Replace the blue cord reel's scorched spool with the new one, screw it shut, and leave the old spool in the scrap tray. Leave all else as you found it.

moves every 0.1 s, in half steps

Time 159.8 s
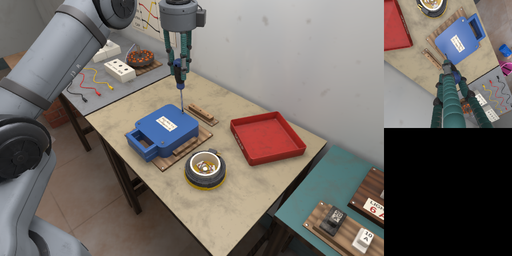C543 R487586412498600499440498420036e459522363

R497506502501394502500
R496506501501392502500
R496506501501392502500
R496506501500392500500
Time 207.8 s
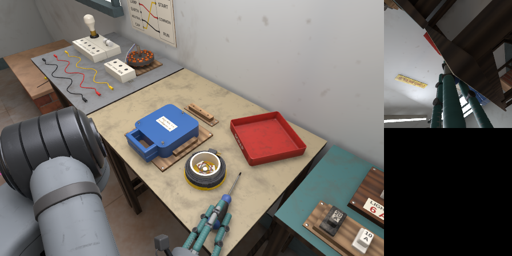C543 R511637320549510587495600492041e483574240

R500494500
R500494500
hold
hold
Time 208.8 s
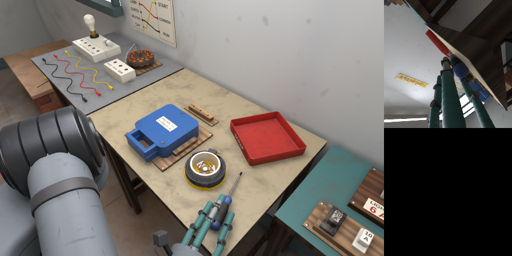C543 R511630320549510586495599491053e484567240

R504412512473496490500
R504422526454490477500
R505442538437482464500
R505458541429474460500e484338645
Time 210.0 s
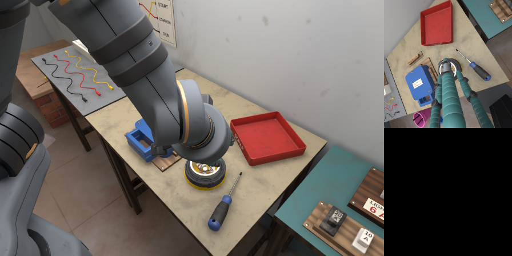C543 R510600344526584548583506445047e457491308

R455492547452436488500
R436504552456434490500
R411520558460434492500
R387532562465434496500
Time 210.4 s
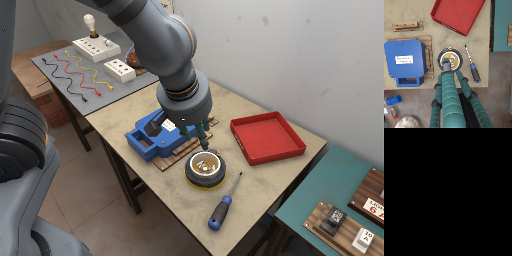C543 R497601355515595527599486492047e450487319

R379536561470438500500
R382540556474442502500
R384540555476444505500
R388538554479446505500
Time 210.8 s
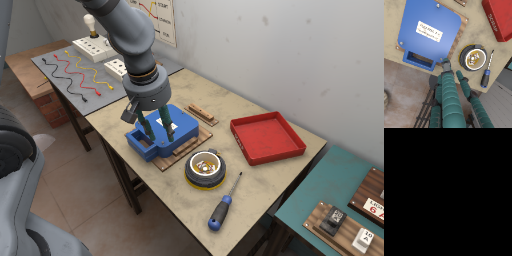C543 R471609368506599511592490538047e442491332

R396534551482450506500
R418528540488458507500
R443520527492470506500
R469510515496484505500
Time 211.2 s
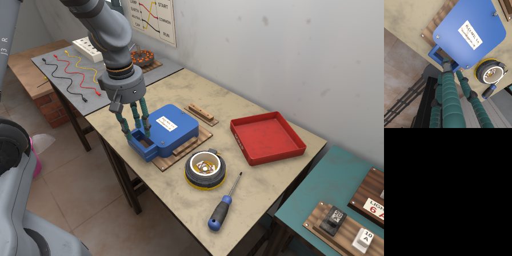C543 R453616377501600500575499566047e436496344

R488504507
hold
R502500499500500500500
hold
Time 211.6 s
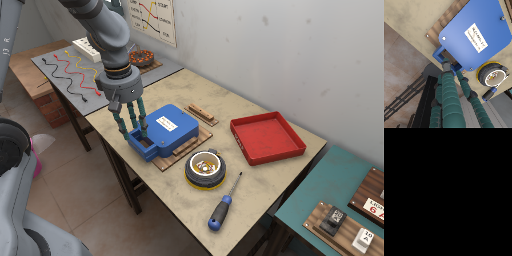C543 R451616378500600500574500568047e435497345

hold
R500516500
R500534500
R497546500
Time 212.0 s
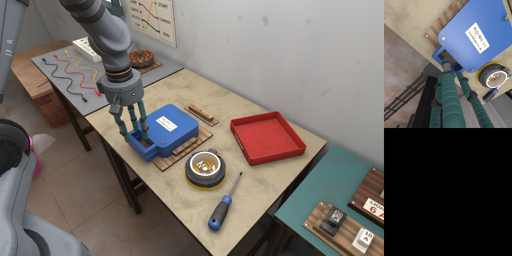C543 R451620378500600500574500568047e436499347

R497548500500498500500
R499542498
R500532500
R500518500
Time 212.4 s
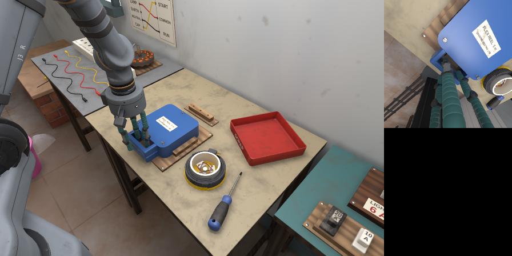C543 R451629378500600500573500568047e439504352

R500504500500500500460
R500498500500500500460
R500498500501500502460
R500500500500500500462e494502495
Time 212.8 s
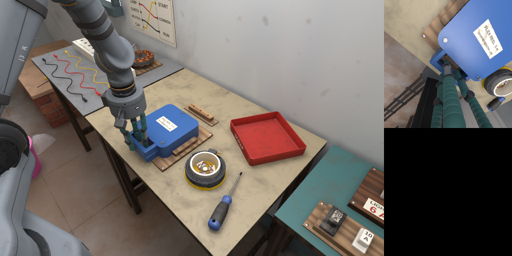C543 R451629378500600500573500568030e439504353

hold
hold
hold
R503500500500500500500
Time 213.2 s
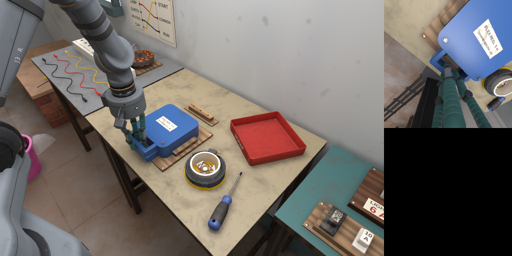C543 R451629378500600500573500568025e438505352

hold
hold
hold
hold
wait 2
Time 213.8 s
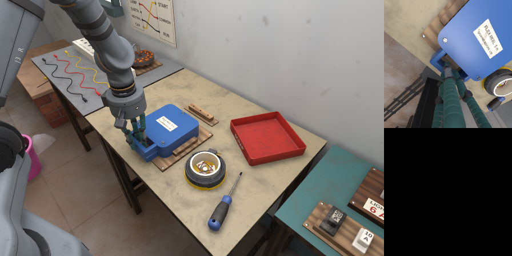C543 R451629378500600500573500568025e438505352

R501492502
R501482502
R501478502
R500480500
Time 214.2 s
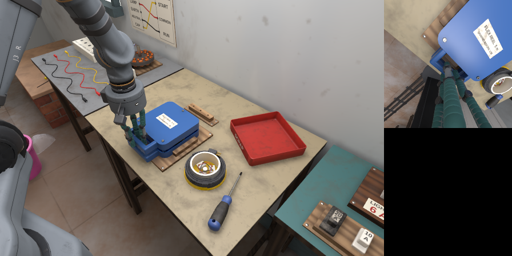C543 R451626378500600500573500568025e438503351

R500488500
hold
R500498500
hold
R499496498
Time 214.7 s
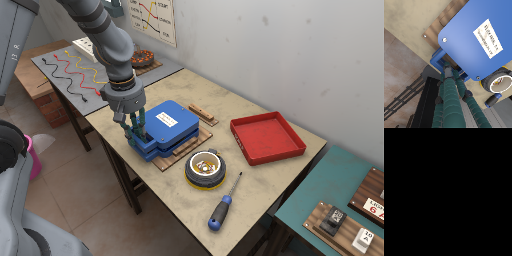C543 R451625378500600500573500568025e437502350

R500478500
R495460506502500499500
R476460528
R453472551
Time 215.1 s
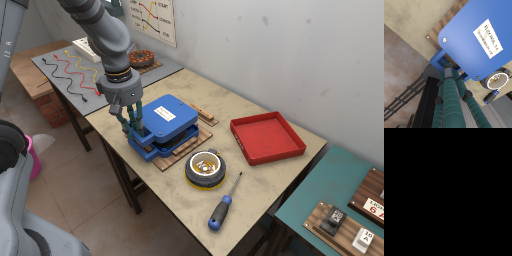C543 R449618380500600500573500568025e434499347

R438488568
R431500575
R431502575
R429502576
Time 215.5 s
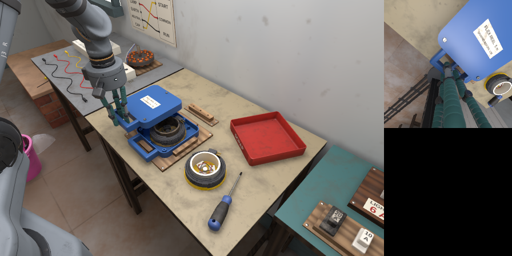C543 R435617396500600499573500568025e425504355

R429504576
R431506578
R434512576
R438524568
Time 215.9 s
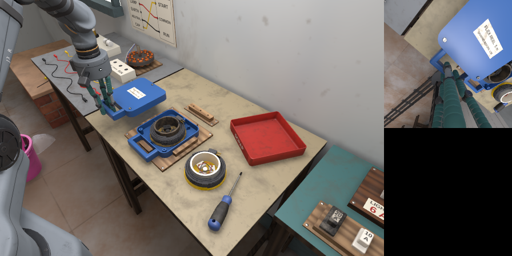C543 R419619412500600499573500568025e417513364

R457552546
R480574524
R497568510
R501552502
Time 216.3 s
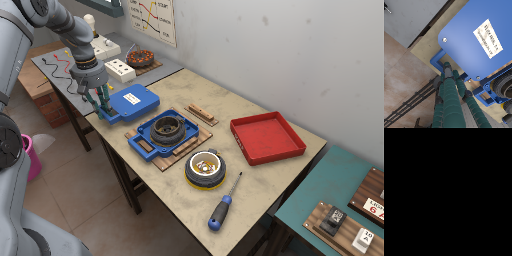C543 R413632419500600499573500568025e413525371

R504534499
R502524499
R502514499
hold
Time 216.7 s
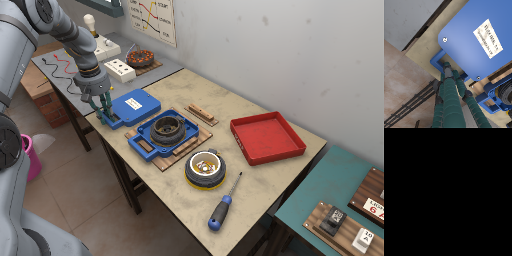C543 R413637419500600500573499568025e413528372

hold
R500500500500500500500
hold
hold
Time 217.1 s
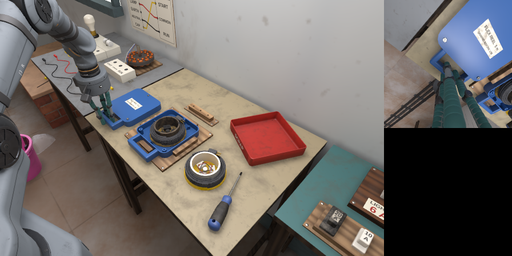C543 R413637419501600501573499568025e413528372

hold
R500500500500500500521
hold
hold
hold
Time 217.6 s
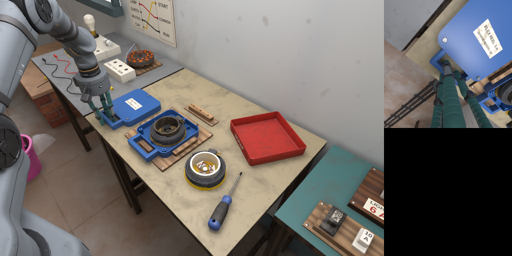C543 R413637419500600501573499568038e413528372

hold
hold
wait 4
R500500500498500501500
hold
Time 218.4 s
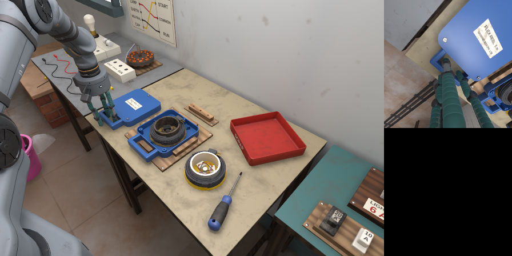C543 R413637419500600500573500568046e413528372

hold
hold
R500482500
R502460499500500500503
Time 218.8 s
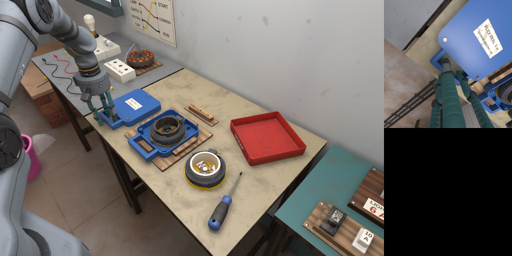C543 R413636419500600500573500568046e414527372

R514436495
R529428489500504500515
R558446478500508500500
R584472469498510501521
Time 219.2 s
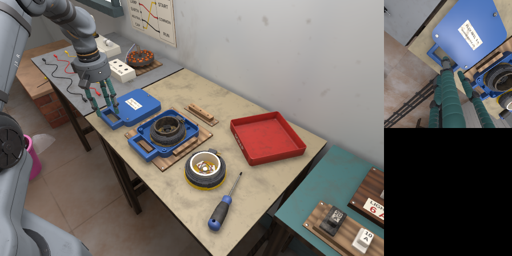C543 R420623416500600501575499566060e418517367

R597488467498512501500
R600490464500514500517
R599490463500514500500
R599490463497512500521
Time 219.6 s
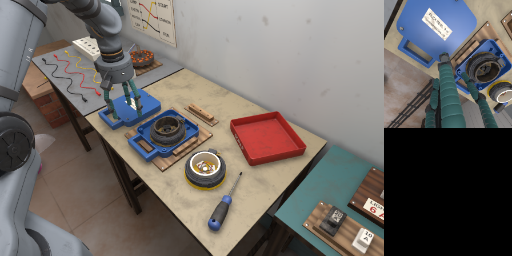C543 R441620408500600501581500558084e431511362

R600490464497512500500
R597490464500512500515
R591490466500512500500
R581490468499512498511
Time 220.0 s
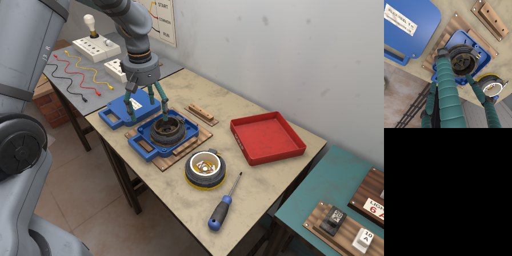C543 R462618401499600501586500551108e445508358

R565492477499508498500
R541496485500506500500
R520500493e506506495
R506500498
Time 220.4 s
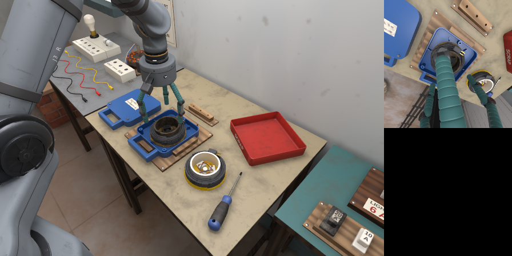C543 R472617397499600501588500547112e451508356

hold
hold
hold
hold
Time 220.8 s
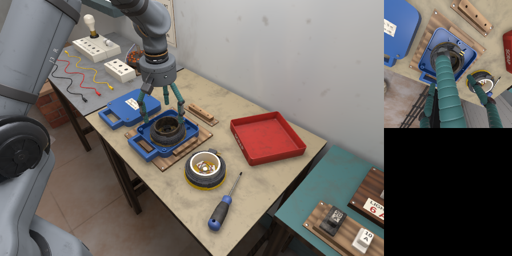C543 R472617397500600501588500547112e450508356

hold
R500516503499500498492
R504532505497500500490
R504542505
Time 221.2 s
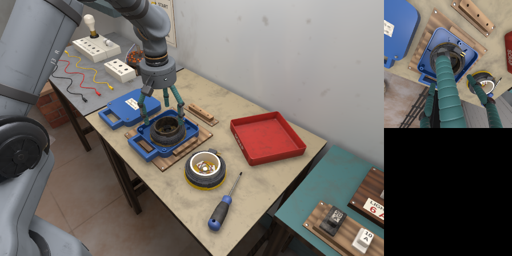C543 R472620397500600499588500547109e451510358

R502542503
R500538500
R500530500
R500516500
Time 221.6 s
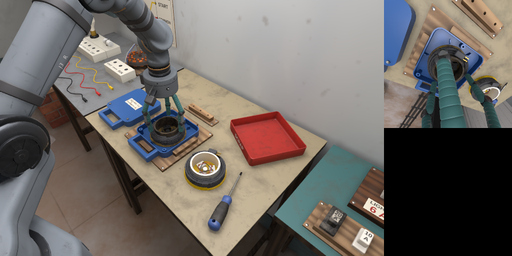C543 R473628398500600499588501547102e453515361

R500504500502500499460
R500498500502500499460
R500500500500500500460
R500500500500500500460
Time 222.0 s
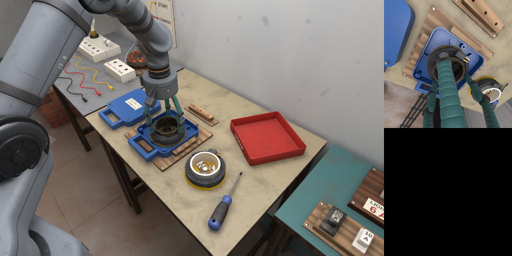C543 R473629398500600500588500547091e452515361

R500500500500500500460
R500500497500500500490
R500500500500500500490
R500500500500500500490
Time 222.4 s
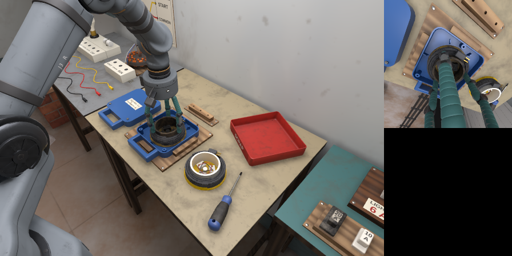C543 R473629398500600500588500547086e452515361

hold
hold
hold
hold
R501480502
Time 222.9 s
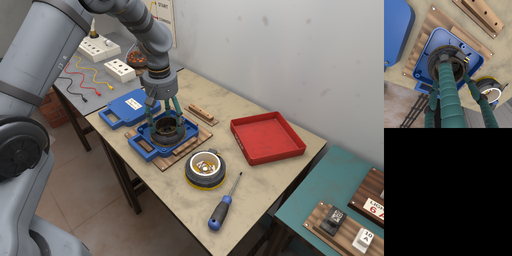C543 R473629398500600500588500547086e452515361

R501458502
R504444499
R513440498500498500500
R542458494500494500500
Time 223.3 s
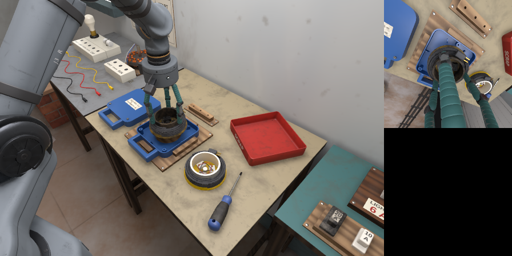C543 R475617398501600500588499548086e452509357

R578480488500492500500
R606496482501490502500
R618500478501490502500
R622500478502490499500
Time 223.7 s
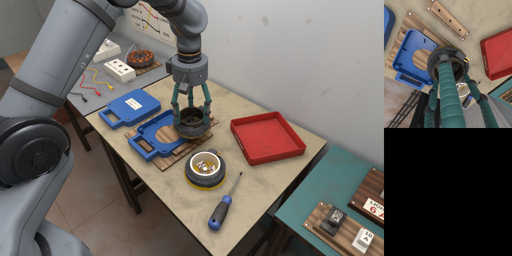C543 R498616394500600500584501554086e466511354

R623500479503488498500
R623500479503488498500
R623500479502488499500
R622500478502488499500
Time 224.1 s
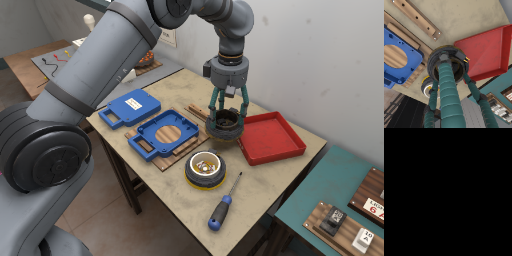C543 R525616389500600500578500562086e485519351

R619500480503488498500
R613498482502490496500
R600498484502492496500
R576498489503492498500
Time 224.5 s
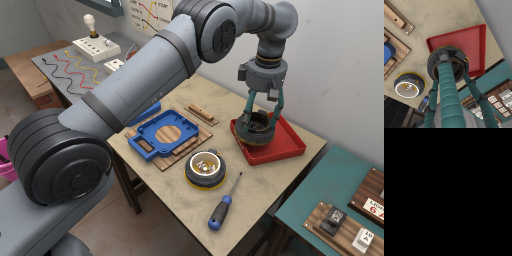C543 R548617385501600500574499568086e502532347

R552498494
R526498498
hold
hold
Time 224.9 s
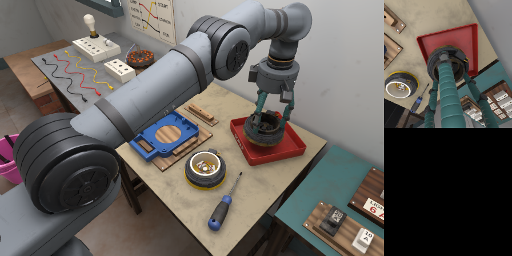C543 R553617384501600502573498569086e507539345

hold
hold
hold
hold
hold
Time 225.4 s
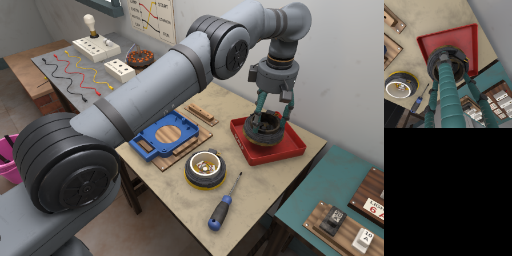C543 R553617384502600502573498569086e507539345

R506518501
R511538502
R510554500
R506552501
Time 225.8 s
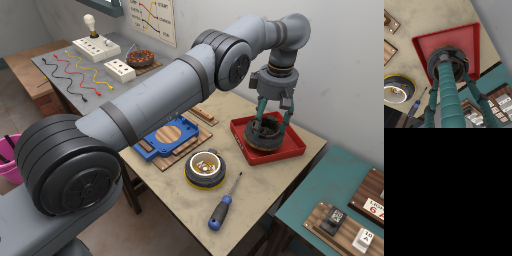C543 R554624385501600501573498569086e509546345

R500540500
R498524501
R500510500
R499504498
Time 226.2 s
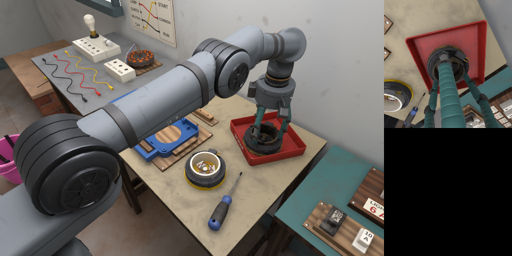C543 R554630385502600501573498569086e509549345

hold
hold
R500498500
hold
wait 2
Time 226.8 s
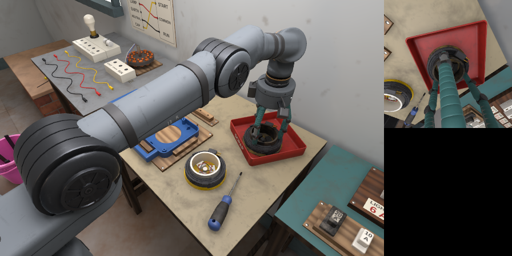C543 R554630385502600502573498569086e509549345

R500500500500500500518
hold
hold
hold
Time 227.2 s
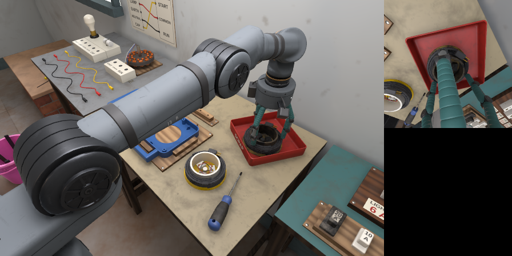C543 R554630385502600502573498569104e509549345

hold
hold
R500484500
R498468497
